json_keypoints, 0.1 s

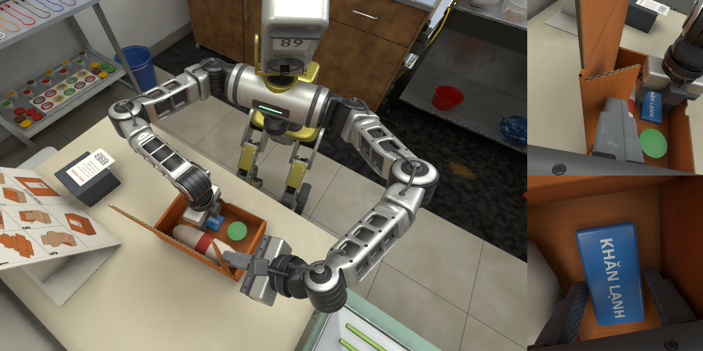R 441 -58 15, 0 0 -100, -100 0 0, 59. L 549 78 185, 0 -86 -51, -100 0 0, 0. Base. Camera 642 175 728, -48 -17 -86, -38 93 3
{"right": {"points": [440.9, -57.5, 134.8, 480.8, -57.5, 14.9, 401.6, -57.7, 14.8]}, "left": {"points": [549.1, 181.6, 246.3, 539.0, 78.3, 185.1, 559.0, 78.3, 185.2]}, "base": [0.0, 0.0, 0.000]}

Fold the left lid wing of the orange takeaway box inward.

{"right": {"points": [439.8, -56.5, 124.1, 479.5, -56.2, 4.1, 399.9, -56.8, 4.1]}, "left": {"points": [550.5, 180.5, 245.9, 540.0, 77.2, 184.9, 560.4, 77.1, 185.0]}}
